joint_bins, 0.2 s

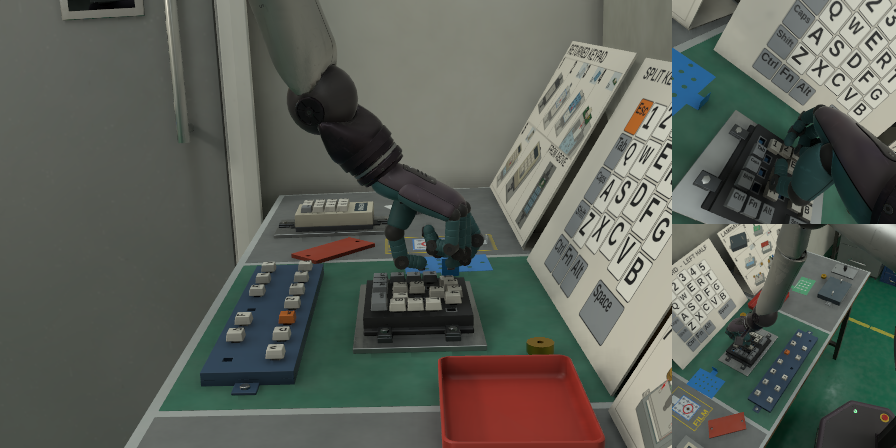R joints 14 76 8 86 23 -22 -23, 623 -81 45, 2 -1 -100, 96 -29 2, 10, tips 18 29 106, 17 65 108, 6 44 73, -10 40 65, -21 40 58. Torso joints 882. Base. Camera 315 -970 341, 21 95 -24, 97 -23 -5

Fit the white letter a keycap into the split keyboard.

120 124 135 154 134 104 131 26 128 128 128 128 128 128 128 128 128 128 128 128 128 127 128 128 128 128 128
